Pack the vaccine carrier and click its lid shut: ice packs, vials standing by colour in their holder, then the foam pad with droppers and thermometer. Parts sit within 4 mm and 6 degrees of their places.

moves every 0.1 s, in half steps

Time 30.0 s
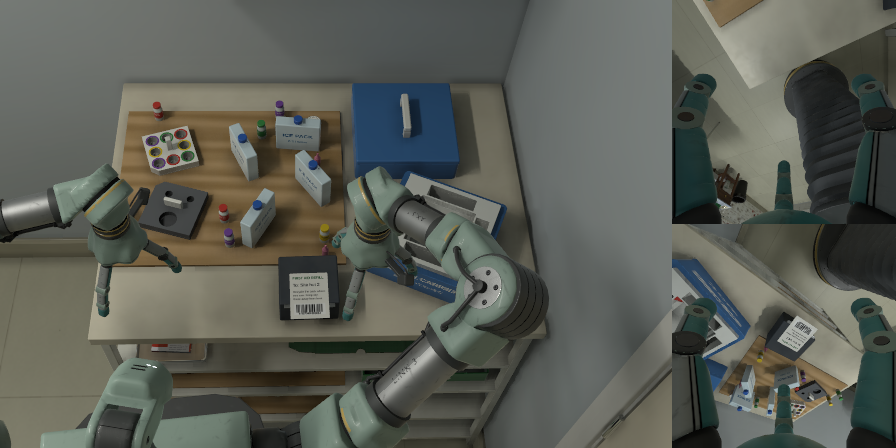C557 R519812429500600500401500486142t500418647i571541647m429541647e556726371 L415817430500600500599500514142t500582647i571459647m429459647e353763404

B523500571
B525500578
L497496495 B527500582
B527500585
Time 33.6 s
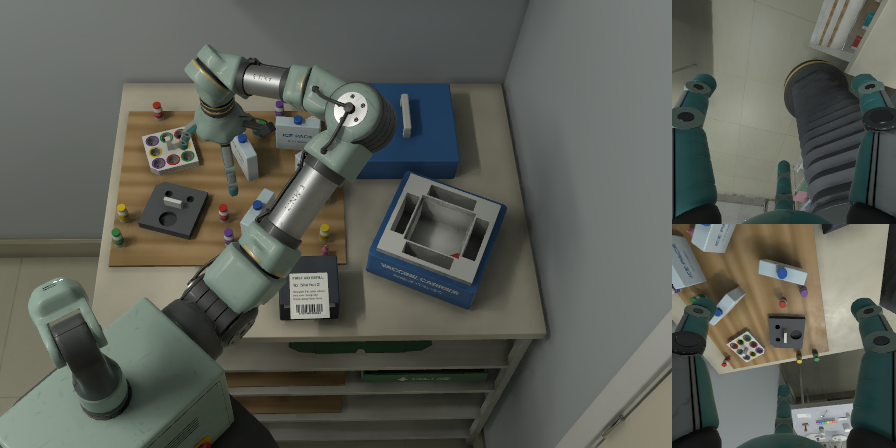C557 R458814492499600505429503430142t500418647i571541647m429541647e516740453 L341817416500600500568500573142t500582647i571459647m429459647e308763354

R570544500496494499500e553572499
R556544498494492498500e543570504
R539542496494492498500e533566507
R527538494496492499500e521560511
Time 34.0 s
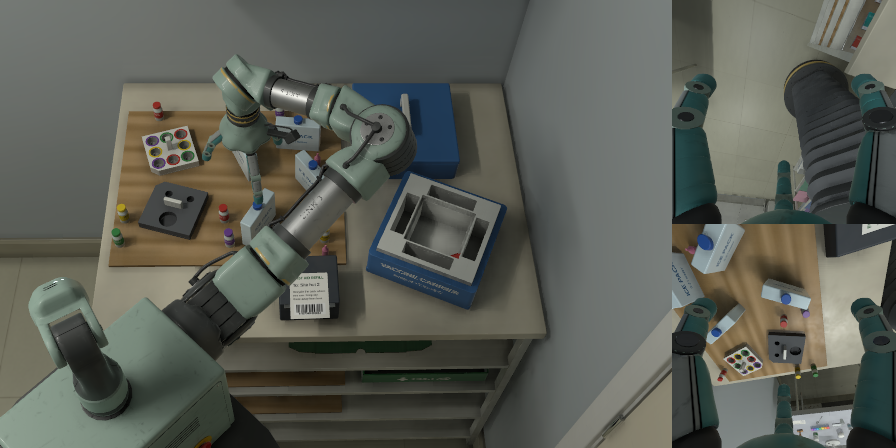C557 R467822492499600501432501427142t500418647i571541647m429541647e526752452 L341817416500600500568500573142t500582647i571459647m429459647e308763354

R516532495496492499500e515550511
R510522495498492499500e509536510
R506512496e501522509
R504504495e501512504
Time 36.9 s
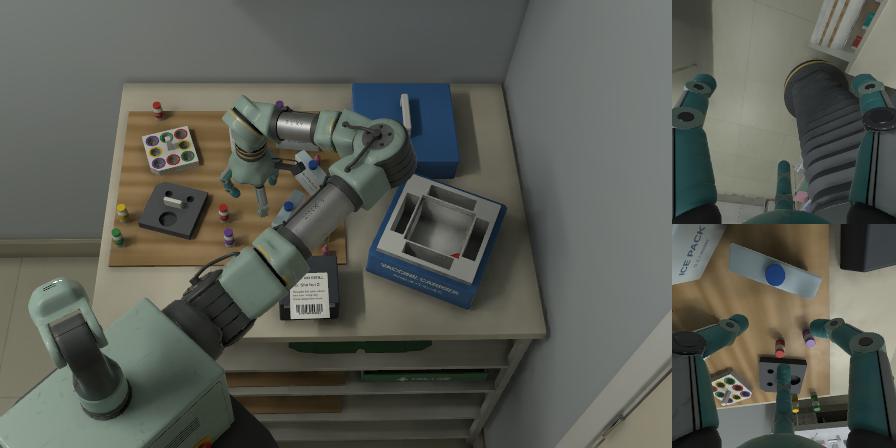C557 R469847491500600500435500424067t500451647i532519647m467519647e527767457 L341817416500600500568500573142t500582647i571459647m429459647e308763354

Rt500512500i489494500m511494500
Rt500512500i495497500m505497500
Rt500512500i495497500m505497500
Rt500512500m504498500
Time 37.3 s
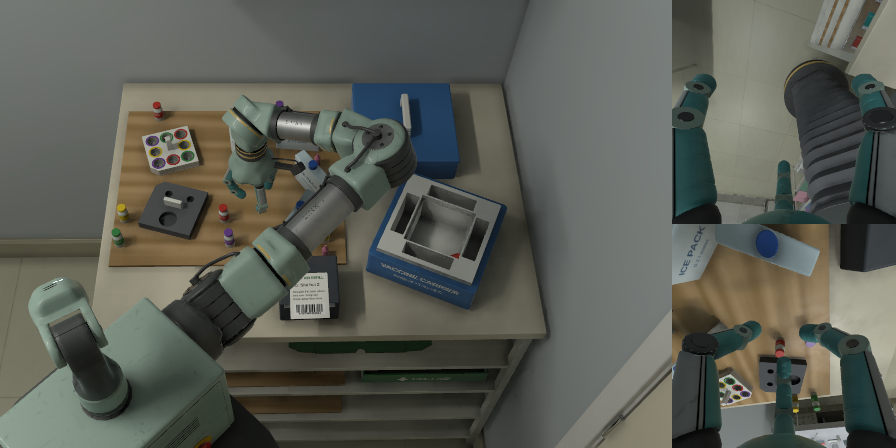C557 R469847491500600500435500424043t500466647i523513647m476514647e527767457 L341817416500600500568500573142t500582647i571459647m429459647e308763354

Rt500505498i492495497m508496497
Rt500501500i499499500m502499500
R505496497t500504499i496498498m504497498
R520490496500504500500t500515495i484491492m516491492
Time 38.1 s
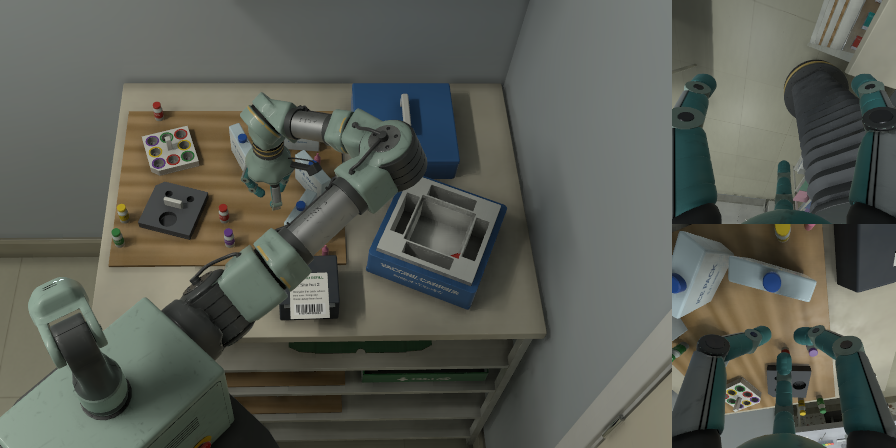C557 R479845491500600500430500429030t500476647i519511646m481511646e531760450 L341817416500600500568500573142t500582647i571459647m429459647e308763354

R582500496500520500500
R561506495500514500500
R539508496500508500500
R520506496500504500500
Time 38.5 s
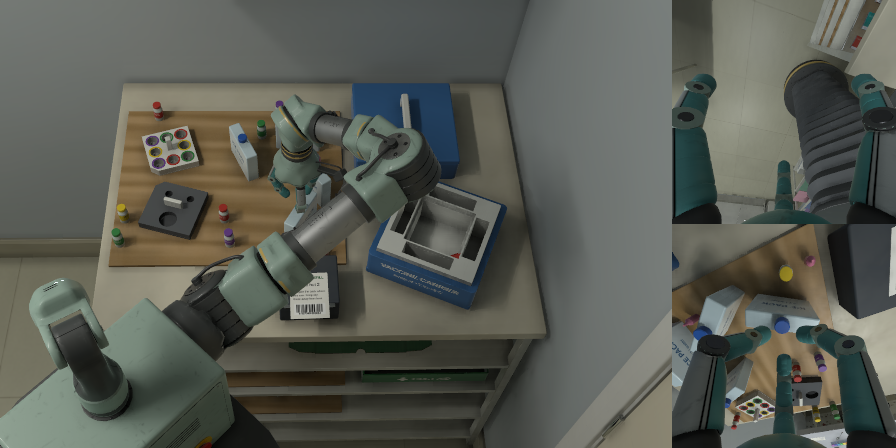C557 R491847491500600500423500436032t500476647i520512647m479512647e534756443 L341817416500600500568500573142t500582647i571459647m429459647e308763354

hold
hold
hold
R499500497
R499504497
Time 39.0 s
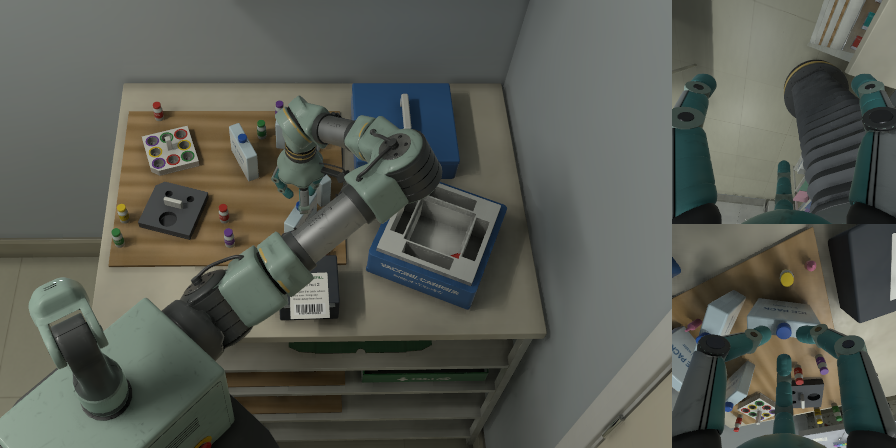C557 R492847491500600500423500437032t500476647i520512647m479512647e534756443 L341817416500600500568500573142t500582647i571459647m429459647e308763354

R499510497
R501514498
R501518498
R501522498
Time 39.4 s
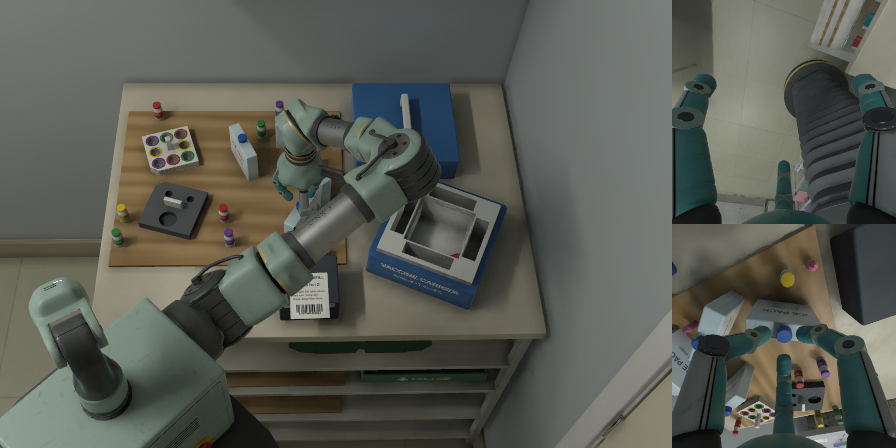C557 R492850491500600500423500437032t500476647i521512647m479512647e534757444 L341817416500600500568500573142t500582647i571459647m429459647e308763354

R501522498
R501520498
hold
hold
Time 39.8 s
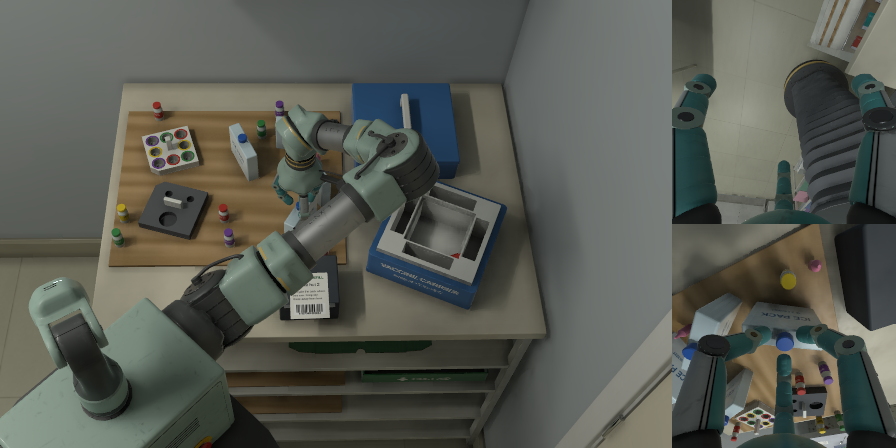C557 R492853491500600500423500437032t500476647i521512647m479512647e534759446 L341817416500600500568500573142t500582647i571459647m429459647e308763354

R499500496
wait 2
Rt500504500i496498500m504498500
Rt500505500m505497500
Rt500505500i496498500
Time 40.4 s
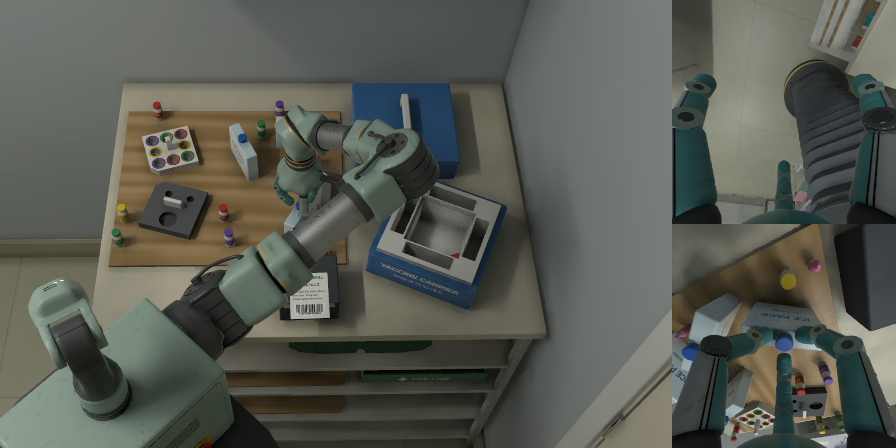C557 R492853491500600500423500437027t500478647i519511647m482511647e534759446 L341817416500600500568500573142t500582647i571459647m429459647e308763354

Rt500505500i495498500m505497500
Rt500505500i496498500m505497500
Rt500505500i496497500m505497500
Rt500505500i500499500
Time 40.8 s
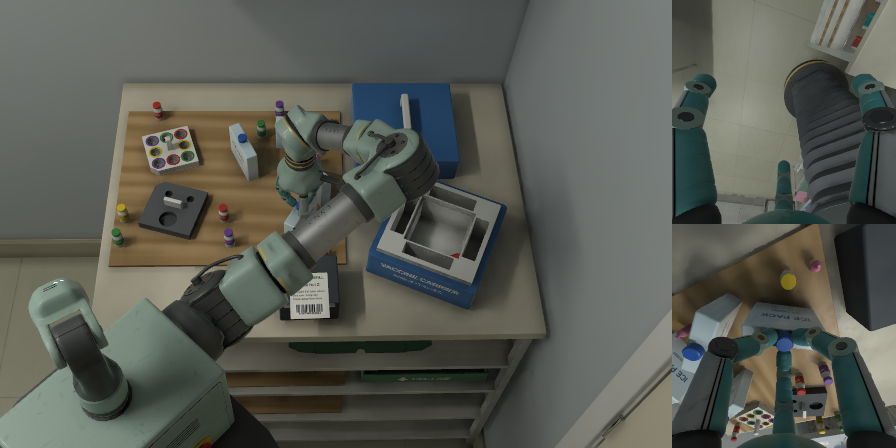C557 R492853491500600500423500437017t500483647i515509647m486508648e534759446 L341817416500600500568500573142t500582647i571459647m429459647e308763354

Rt500505498i493496497m507496496
Rt500513492i482490489m518490488
R499498496t500521487i473484480m527484479
Rt500522486i472484479m528483478
Rt500521488
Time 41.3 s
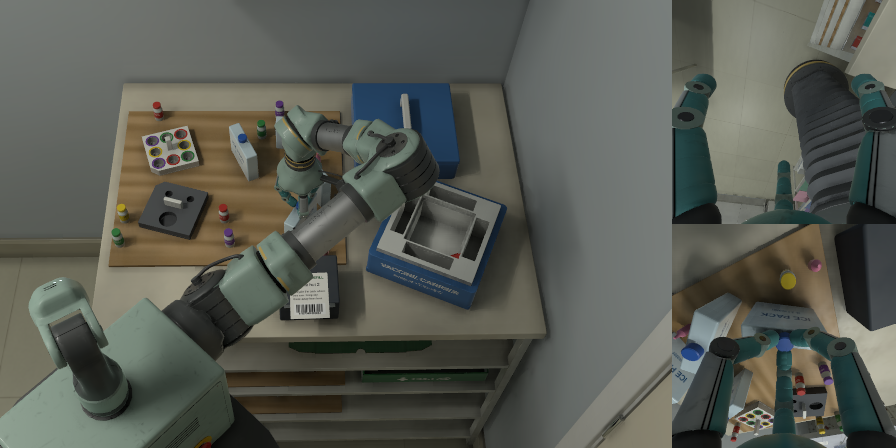C557 R492854491500600500423500437014t500485646i514508646m488507646e534759446 L341817416500600500568500573142t500582647i571459647m429459647e308763354

Rm527484479
Rt500521488
hold
hold
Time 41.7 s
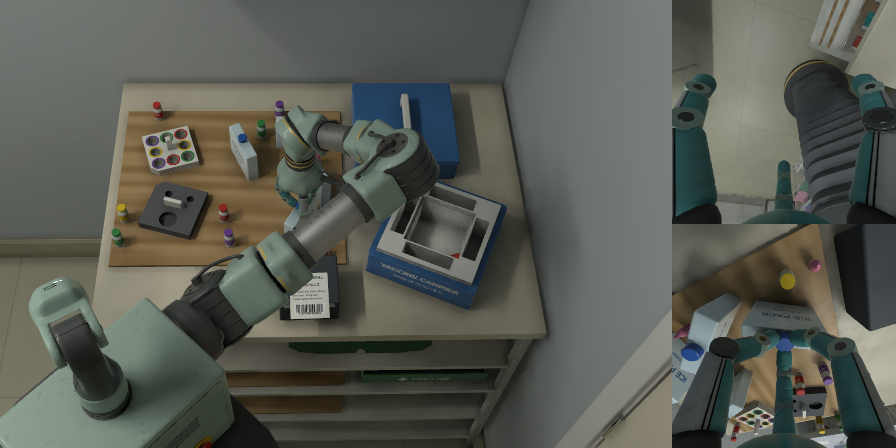C557 R492854491500600500423500437013t500486646i514508646m488507646e534759446 L341817416500600500568500573142t500582647i571459647m429459647e308763354

R501476498
R503456497
R508424496e507472473
R515400494e508462463
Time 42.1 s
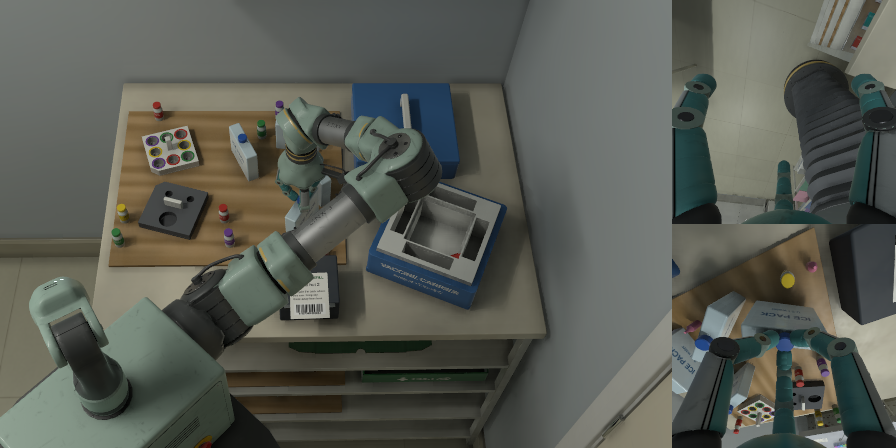C557 R493846491500600500423500437013t500486646i514508646m488507646e534756443 L341817416500600500568500573142t500582647i571459647m429459647e308763354

R529384491500498500500
R544382488
R565394484500496500500
R584408482
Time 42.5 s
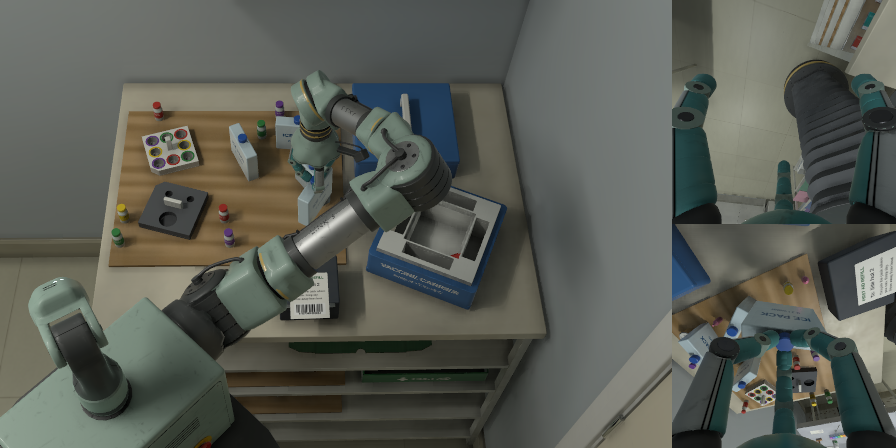C557 R501827489500600500424500436013t500486646i514508646m488507646e536747433 L341817416500600500568500573142t500582647i571459647m429459647e308763354

R603430478500496500500
R614450475
R621470473500496500500
R623486472e517504449
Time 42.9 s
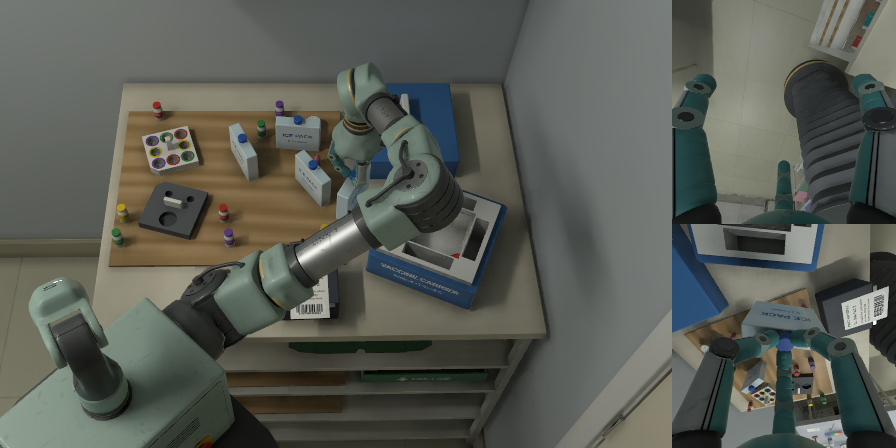C557 R521819485499600500425500434013t500486646i514508646m488507646e538742420 L341817416500600500568500573142t500582647i571459647m429459647e308763354

R625498473501496498500
R625508473501496498500
R625514473
R623516472501496498500
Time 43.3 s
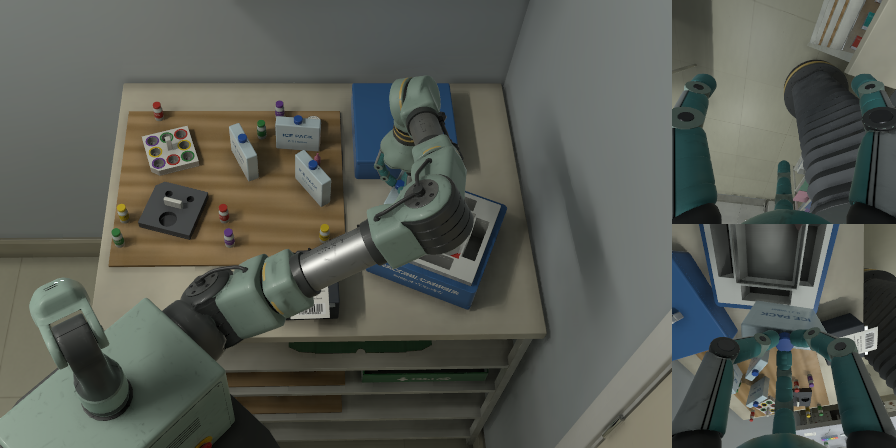C557 R543821481499600500426500433013t500486646i514508646m488507646e541744413 L341817416500600500568500573142t500582647i571459647m429459647e308763354

R623518472
R623518474
R623518474500498500500
R621518473e516540510
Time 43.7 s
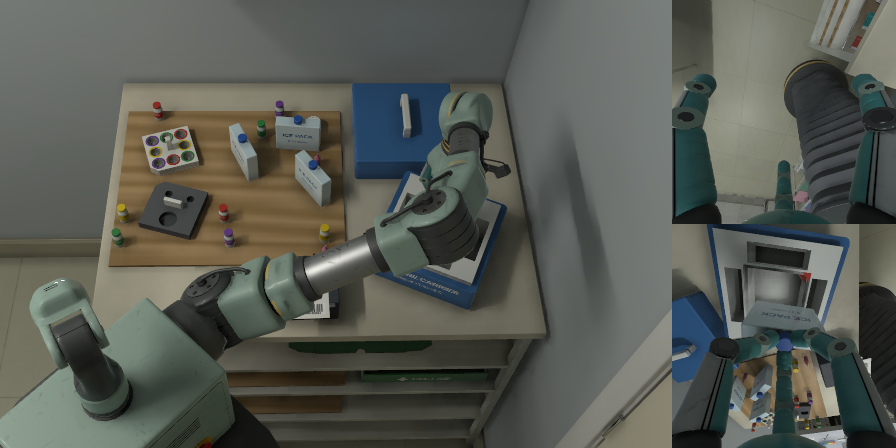C557 R564825477499600500427499431013t500486646i513508646m488507646e544748411 L341817416500600500568500573142t500582647i571459647m429459647e308763354

R610518476501498498500e515540511
R596516478499498497500e513540517
R569516483e509532518
R546516488e507528517
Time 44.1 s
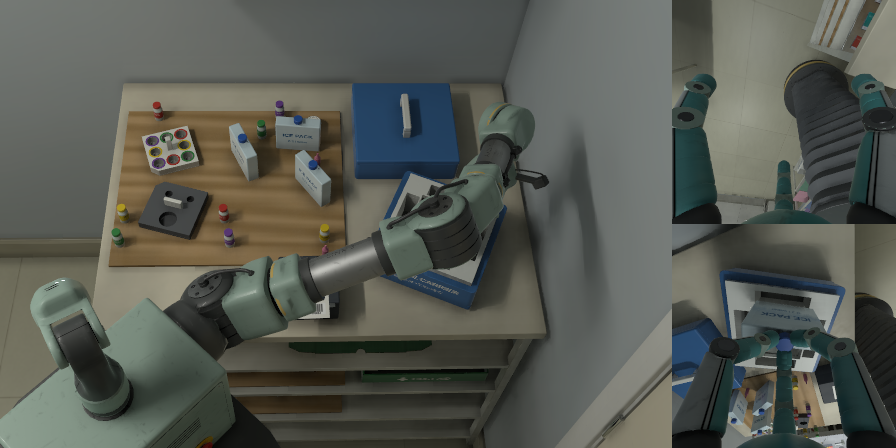C557 R580829474499600500428499431013t500486646i513508646m488507646e546755413 L341817416500600500568500573142t500582647i571459647m429459647e308763354

R523510493e501514509
hold
hold
R499496496
hold
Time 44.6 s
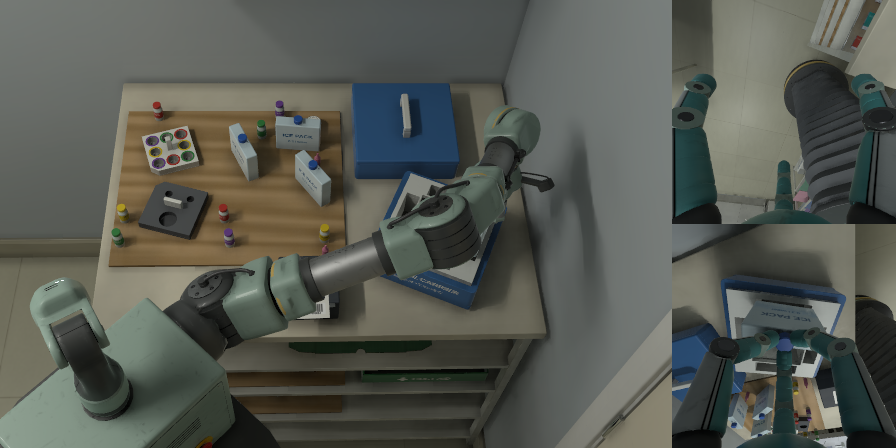C557 R582830473500600500428500431013t500486646i513508646m488507646e547757414 L341817416500600500568500573142t500582647i571459647m429459647e308763354

hold
hold
R501500498502496501500
R500506500501494503500
R501512498501494503500
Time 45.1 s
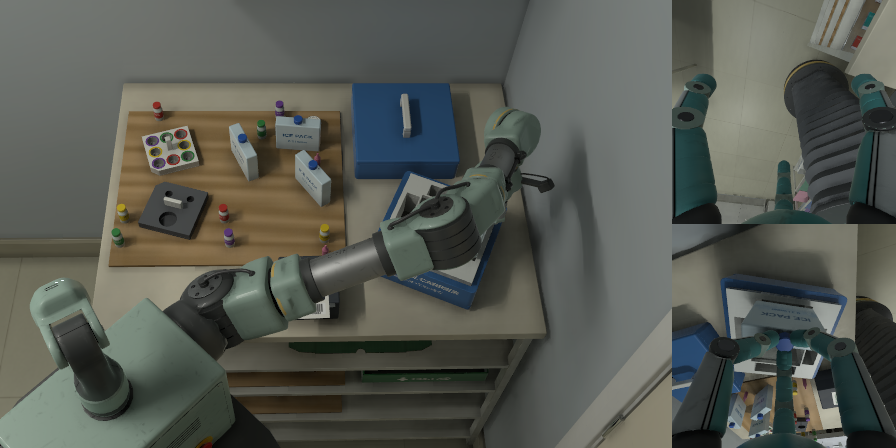C557 R582831474499600500430499429013t500486646i513508646m488507646e547758414 L341817416500600500568500573142t500582647i571459647m429459647e308763354

R501516498
R501518498
R499518497
hold
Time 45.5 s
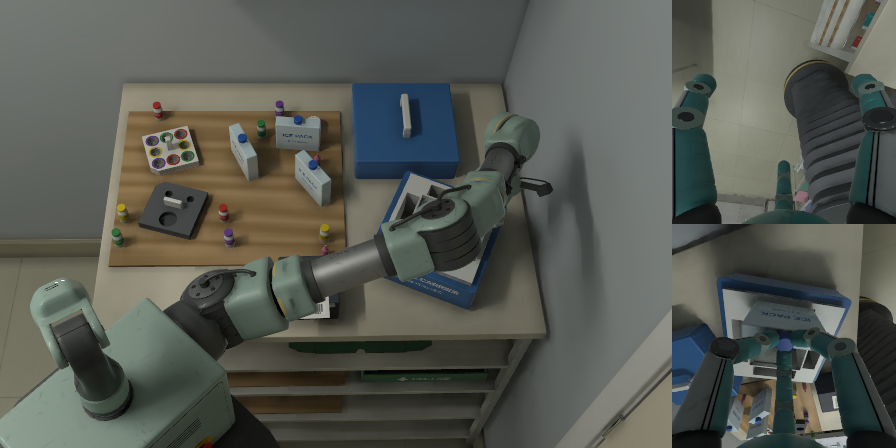C557 R582835474499600500430499428013t500486646i513508646m488507646e548760414 L341817416500600500568500573142t500582647i571459647m429459647e308763354

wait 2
R499496497
hold
R501500498
R501518498
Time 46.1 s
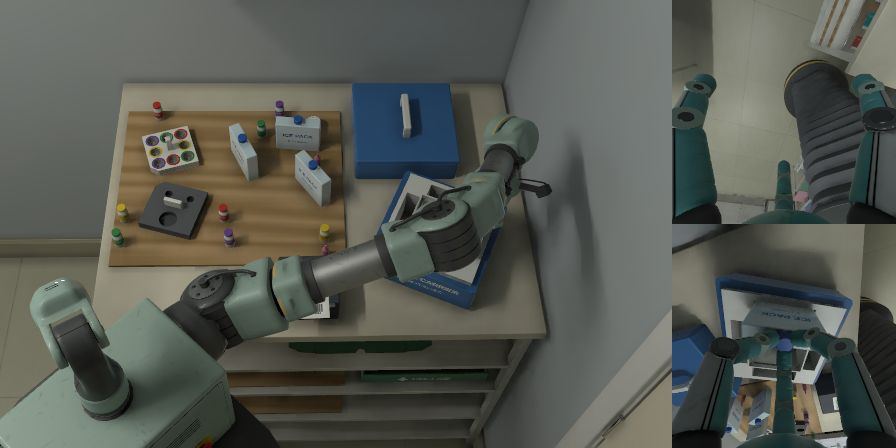C557 R582836474499600500430499428013t500486646i513508646m488507646e548760414 L341817416500600500568500573142t500582647i571459647m429459647e308763354

R501538496
R499558497
R499566496
R499558497
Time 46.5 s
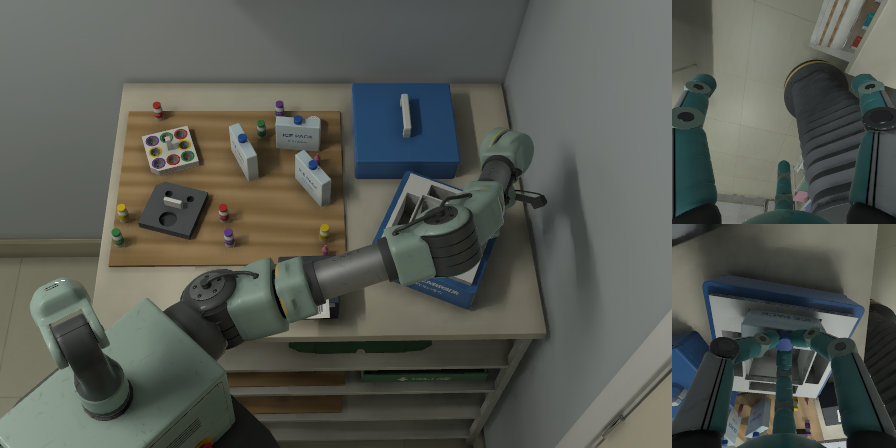C557 R582846474499600500430499429013t500486646i513508646m488507646e549765415 L341817416500600500568500573142t500582647i571459647m429459647e308763354

R499542497
R499520497
hold
hold
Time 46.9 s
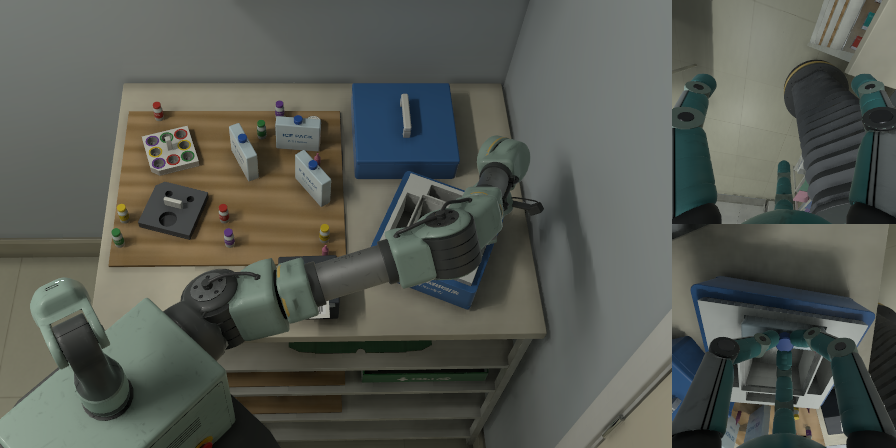C557 R582851474499600500430499428013t500486646i513508646m488507646e550769416 L341817416500600500568500573142t500582647i571459647m429459647e308763354

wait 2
Rt500511495i485491492m515492492
Rt500499500i499500500m501500500
R501494498t500498500i501501500m499501500
R501490498t500498500i502501500m498501500
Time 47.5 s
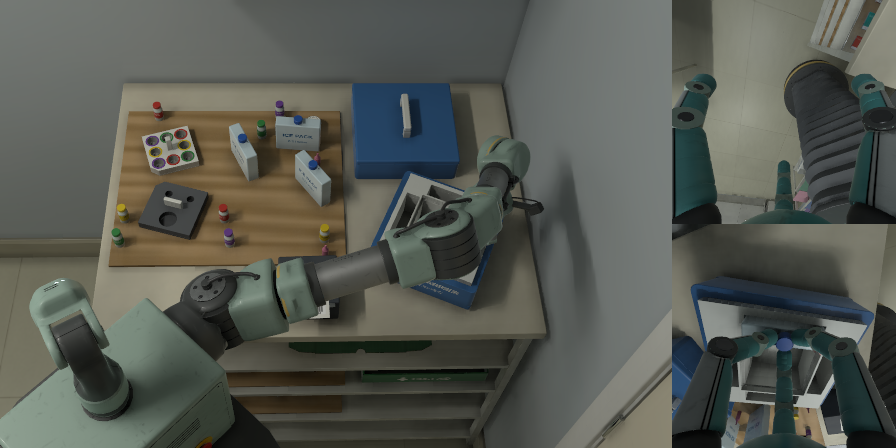C557 R582850474499600500430499428018t500483646i515509647m487508647e550769416 L341817416500600500568500573142t500582647i571459647m429459647e308763354

R496476501t500497499i503502499m497501499
R487462508t500494500i505503500m493504500
R459458528i505503500m493504500
R430466552i503501500m495503500e487480525
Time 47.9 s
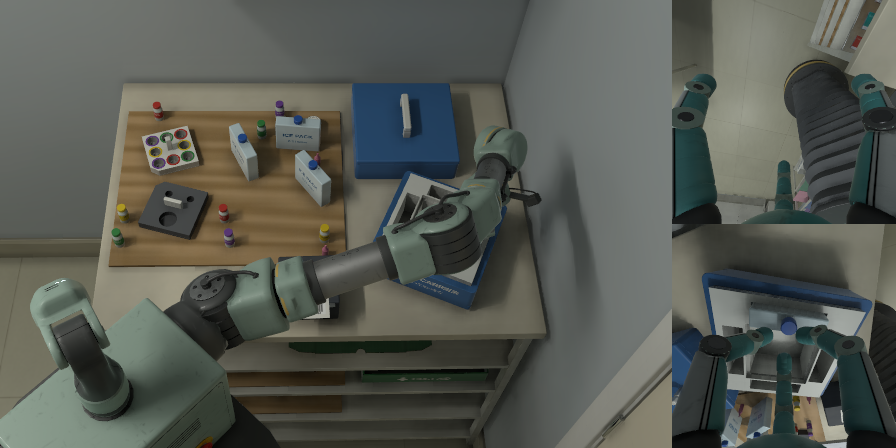C557 R579845477499600500430499429030t500478646i520512646m480511647e549765416 L341817416500600500568500573142t500582647i571459647m429459647e308763354

R406480572i501500500
R397492579t500499500
R395498580 L501498498
R395500580502502501500
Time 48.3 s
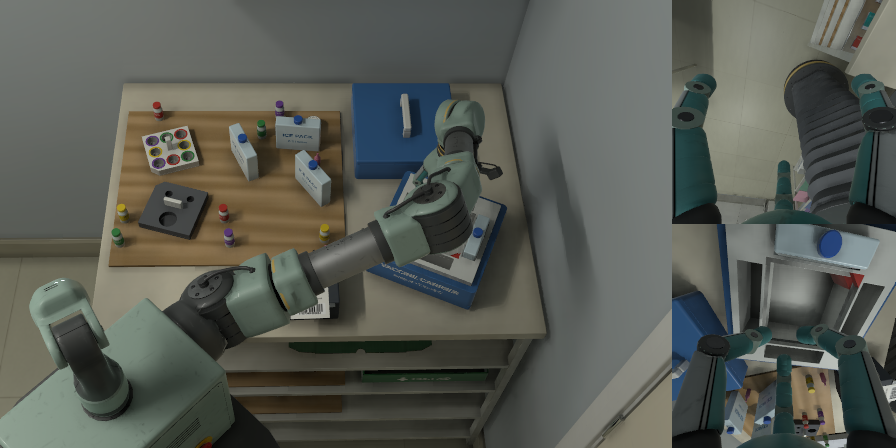C557 R561844491499600500430499428031t500476646i520512646m479512646e546763424 L341817416500600500568500573142t500582647i571459647m429459647e308763354

R395498580e477508568
R395498580e474514571
R395498580e470520576
R395500580500500500500e462520580
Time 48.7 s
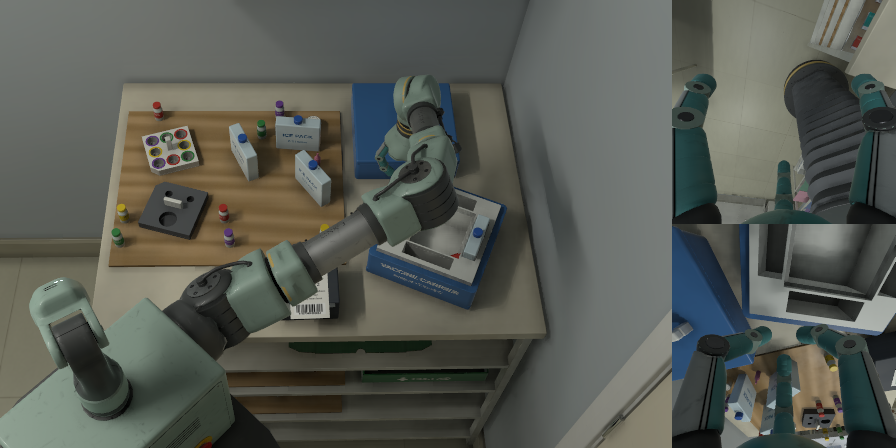C557 R542844506499600500430500429032t500476646i520512646m479512646e541764436 L341817416500600500568500573142t500582647i571459647m429459647e308763354

R394500582e460530581
R394498582501502498500
R394498582
R395498580
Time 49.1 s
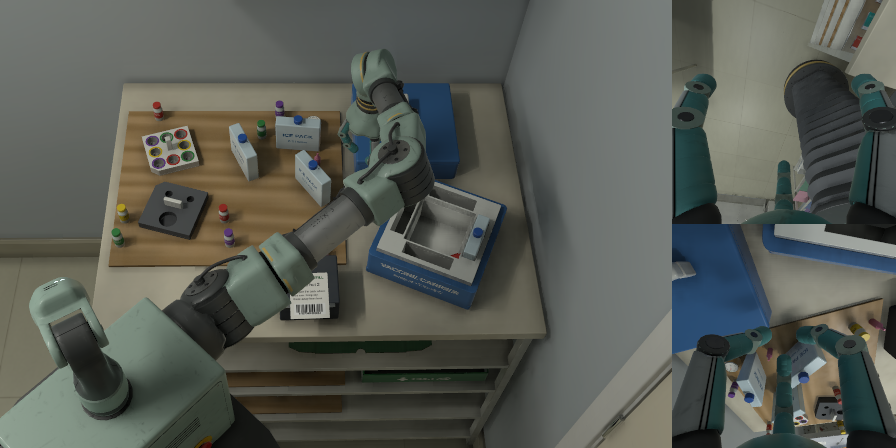C557 R524844521500600500429500430032t500476646i520512646m479512646e534769450 L341817416500600500568500573142t500582647i571459647m429459647e308763354

R395498580
R395498580
R397500581
R398502577e405618586
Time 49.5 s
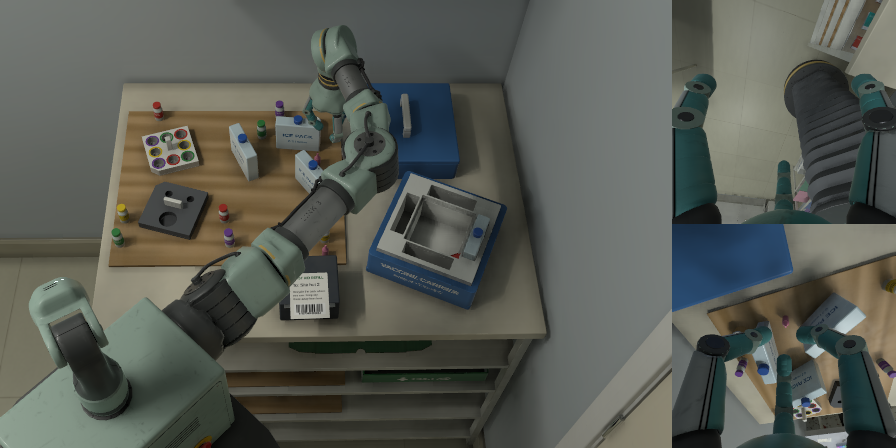C557 R505844536500600500429500429032t500476646i520512646m479512646e523781464 L341817416500600500568500573142t500582647i571459647m429459647e308763354

R406502572502502501500e393602580
R413500563e390564570
R433502547e407532555
R454506531e433512536
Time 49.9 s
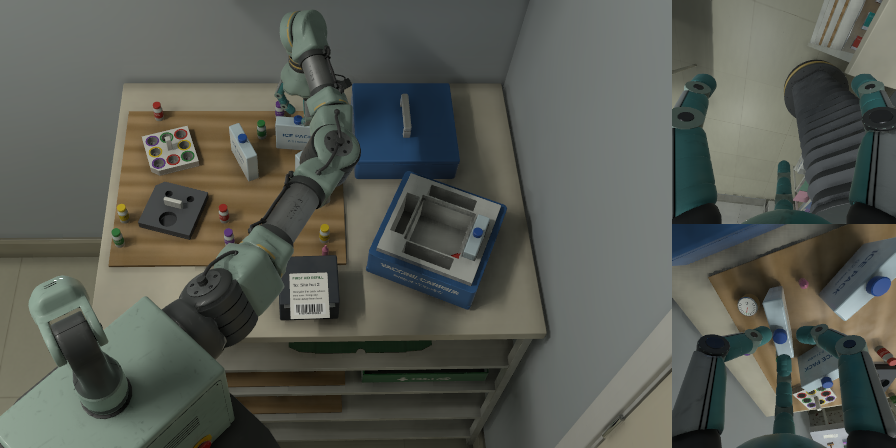C557 R491846546499600500428500430032t500476646i520512646m479512646e506795476 L341817416500600500568500573142t500582647i571459647m429459647e308763354

R477506513
hold
hold
hold
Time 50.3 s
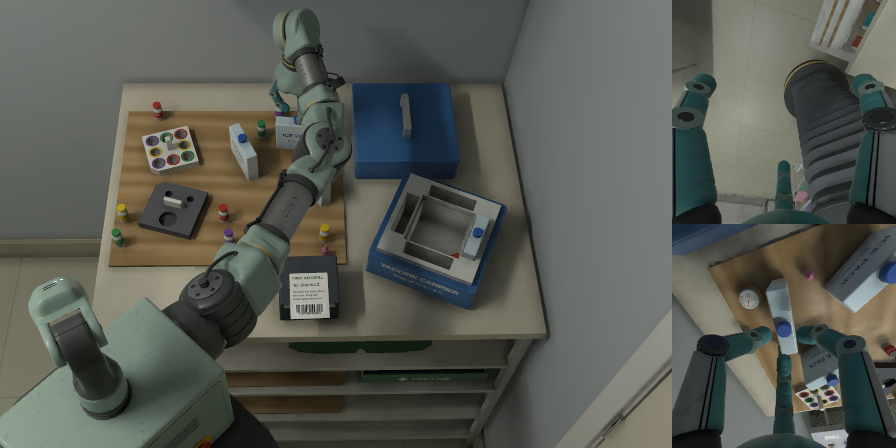C557 R489847548500600501429500430032t500476646i520512646m479512646e502795478 L341817416500600500568500573142t500582647i571459647m429459647e308763354

R501496496
hold
R501500496
R501504496498500499500
R503510497
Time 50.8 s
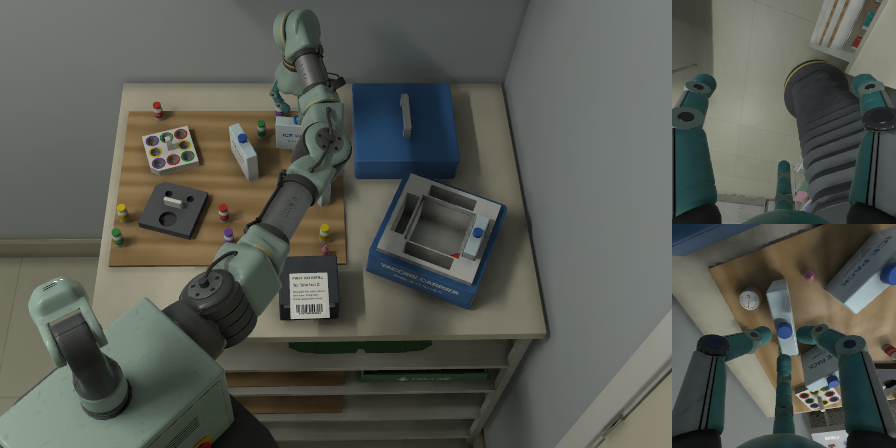C557 R490847548500600500429500430032t500476646i520512646m479512646e502795478 L341817416500600500568500573142t500582647i571459647m429459647e308763354

R501512496
R501520496e496502501
R500524494e499504497
R500524494e496508501
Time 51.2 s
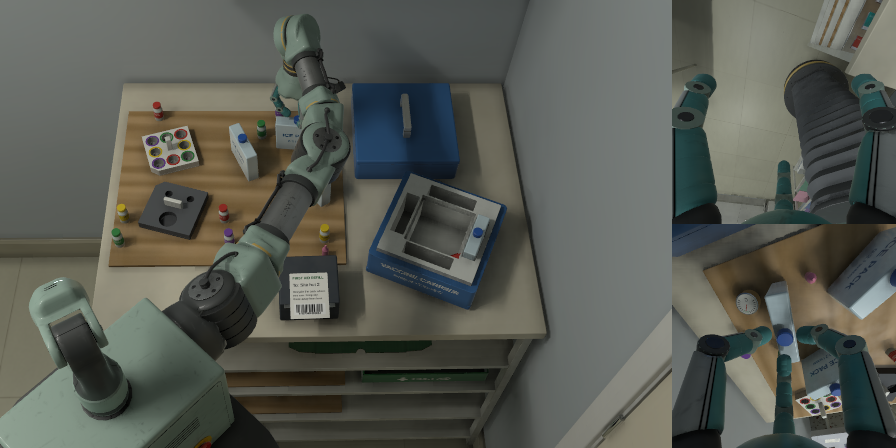C557 R490852548500600500429500430032t500476646i520512646m479512646e502796478 L341817416500600500568500573142t500582647i571459647m429459647e308764354

R499516496
R499510496
hold
R499498496
hold
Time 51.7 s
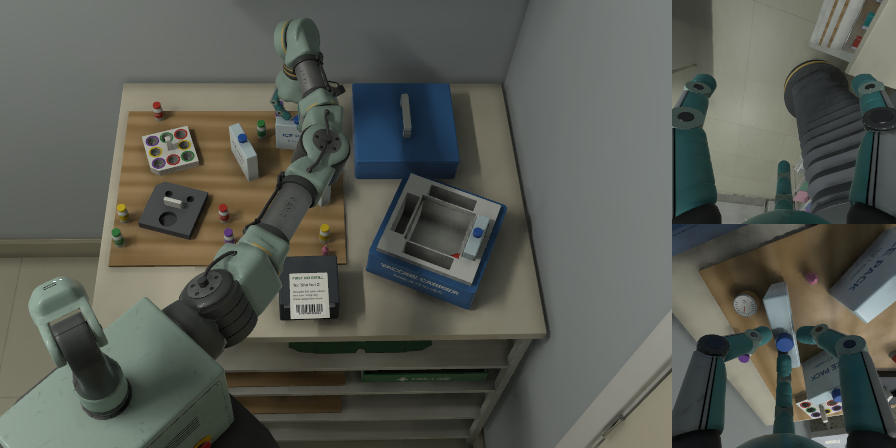C557 R490854548500600500429500430031t500476646i520512646m479512646e502797478 L341817416500600500568500573142t500582647i571459647m429459647e308763354

hold
Rt500504500i496498500m503498500
hold
Rt500504500m504498500
Rt500504500i496498500m504498500
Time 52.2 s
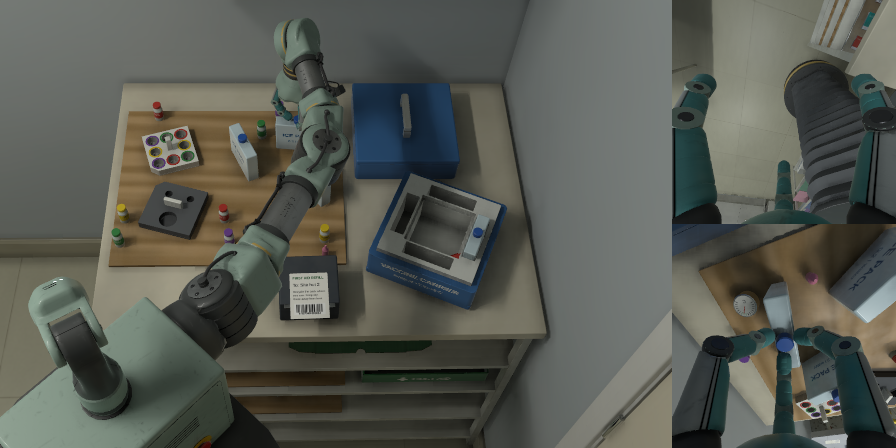C557 R490854548500600500429500430024t500481646i517510646m482510646e502797478 L341817416500600500568500573142t500582647i571459647m429459647e308763354

Rt500504500i496498500
Rt500504500i496498500m504498500
Rt500504500i501500500m504498500
Rt500499500i501500500m504498500
Rt500501500i498498499m501499500
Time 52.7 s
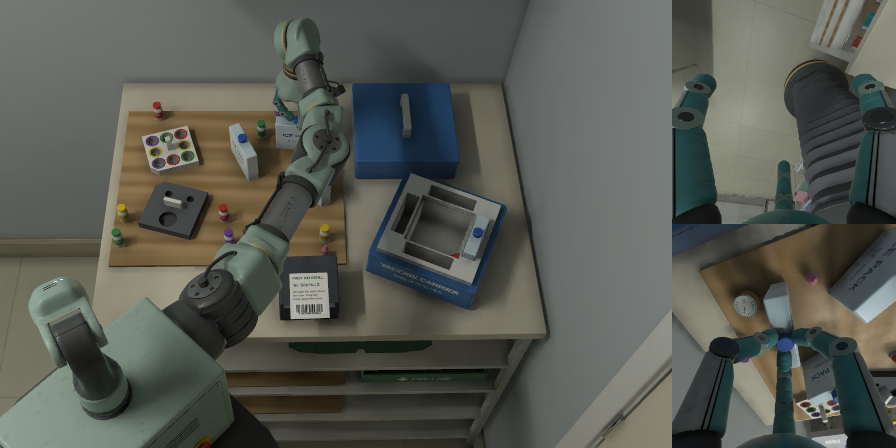C557 R490853548500600500429500430018t500483647i516509647m486508647e502797478 L341817416500600500568500573142t500582647i571459647m429459647e308763354

Rt500509496i486492493m510493494
Rt500517492i478487487m518489488
Rt500517491i479488487m519489487
hold
Ri479487486m519489487
Rt500516491m520489487
Rt500517491i478486486
Rt500517490i478486485m521488486
Ri477486485
Rt500518490i477485484m522488485
Rm522487485
Rt500519489i476485483m523487484
Ri476484483
